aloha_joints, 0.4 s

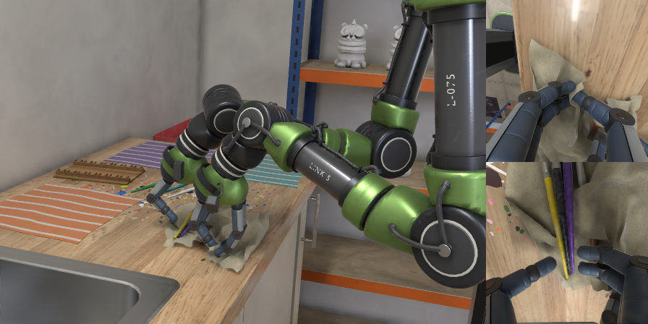R joints -37 5 105 -20 -75 -150, 476 32 927, -1 0 -100, -99 -10 0, 25, tips 0 -21 129, 12 20 130, -12 20 130. L joints -26 -18 128 -15 -74 -149, 376 96 925, -2 -8 -100, 100 6 -3, 0, tips 0 14 143, 12 3 144, -12 4 145. Torso joints 697. Base. Camera 86 950 1330, 28 -92 -27, -95 -30 5
[-0.454, -0.315, 2.228, -0.267, -1.290, -2.609, 0.00, 0.000, 0.014, 0.143, 0.012, 0.003, 0.144, -0.012, 0.004, 0.145, -0.644, 0.093, 1.828, -0.344, -1.314, -2.616, 0.20, 0.000, -0.021, 0.129, 0.012, 0.020, 0.130, -0.012, 0.020, 0.130, 0.697, 0.000, 0.000, 0.000]

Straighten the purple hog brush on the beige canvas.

[-0.453, -0.315, 2.226, -0.266, -1.288, -2.609, 0.00, 0.000, -0.003, 0.135, 0.012, 0.015, 0.138, -0.012, 0.017, 0.137, -0.644, 0.084, 1.803, -0.348, -1.281, -2.601, 0.20, 0.000, -0.022, 0.129, 0.012, 0.021, 0.130, -0.012, 0.020, 0.131, 0.697, 0.000, 0.000, 0.000]
